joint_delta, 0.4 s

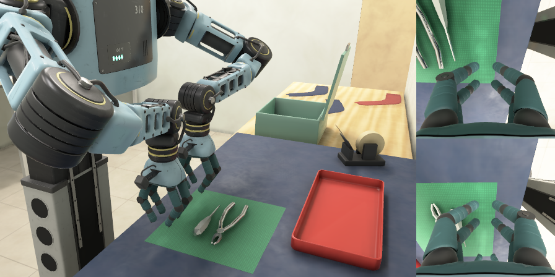R joints 71 36 -112 132 55 -77 -77, 249 -86 45, 0 0 -100, -100 0 0, 21, tips 19 -19 131, 19 19 131, -19 19 131, -19 -19 131. L joints 61 36 -104 131 52 -84 101, 247 76 45, 0 1 -100, -100 -1 0, 21, tips 19 19 131, 19 -18 131, -19 -19 131, -19 18 131. Torso joints 811. Base. Camera 623 -688 485, -39 85 -35, 91 42 1

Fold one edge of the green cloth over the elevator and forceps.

R473489479465466524497500t500500500i500500500m500500500r500500500 L478495480467469527486501t500500499i500500499m500500500r500500500 B500500500
